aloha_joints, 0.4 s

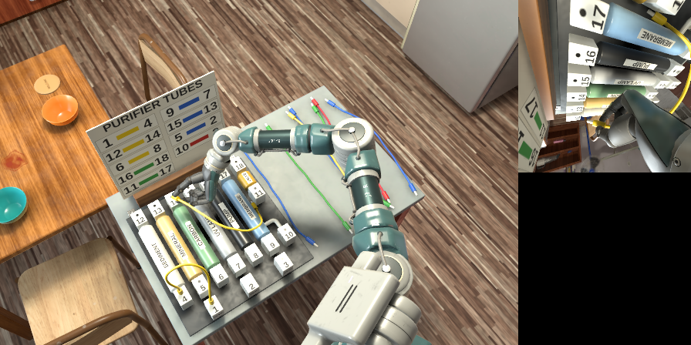R joints 81 60 -98 80 -46 53 -32, 620 -217 929, 64 73 -24, -52 18 -84, 2, tips 16 34 124, 17 56 125, 6 45 63, -10 43 56, -22 42 51. Torso joints 690. Base. Camera 132 190 2092, 25 -43 -87, -87 -49 -1
[1.422, 1.054, -1.703, 1.399, -0.805, 0.932, -0.553, 0.02, 0.016, 0.034, 0.124, 0.017, 0.056, 0.125, 0.006, 0.045, 0.063, -0.010, 0.043, 0.056, -0.022, 0.042, 0.051, 0.690, 0.000, 0.000, 0.000]

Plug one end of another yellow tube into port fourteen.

[1.354, 1.056, -1.651, 1.318, -0.596, 0.988, -0.458, 0.00, 0.019, 0.045, 0.121, 0.018, 0.046, 0.122, 0.006, 0.045, 0.063, -0.010, 0.043, 0.056, -0.022, 0.042, 0.051, 0.690, 0.000, 0.000, 0.000]
